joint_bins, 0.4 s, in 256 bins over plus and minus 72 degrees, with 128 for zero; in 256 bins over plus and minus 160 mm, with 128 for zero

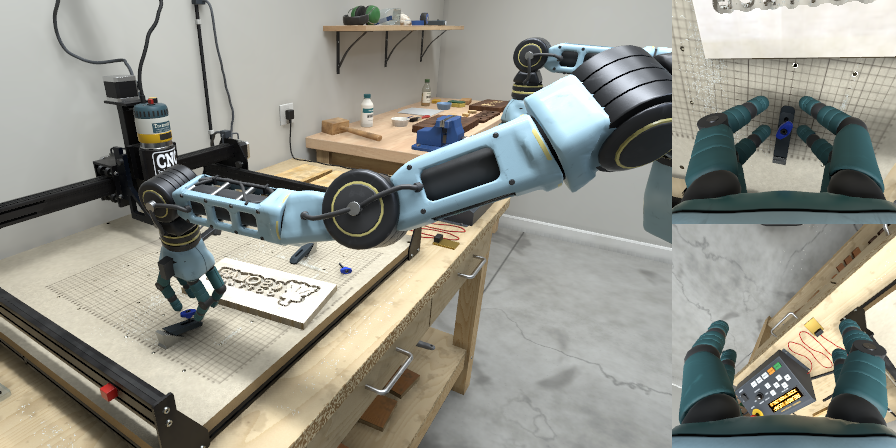R joints 90 -3 -84 45 -94 94 138, 570 13 209, 0 0 -100, 0 100 0, 112, tips 19 -66 131, 19 66 131, -19 66 131, -19 -66 131. L joints 29 52 28 37 31 -85 -2, 384 713 45, 19 -1 -98, -61 -79 -11, 30, tips 19 23 131, 19 -23 131, -19 -23 131, -19 23 131. Torso joints 767. Camera -309 599 481, 90 -18 -40, -20 -98 0

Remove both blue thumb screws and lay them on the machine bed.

128 128 128 128 128 128 128 255 128 128 128 128 128 128 128 128 128 128 128 128 127 128 127 128 129 128 119 69 128 128 128 128 128 128 128 128 128 128 128 128 128
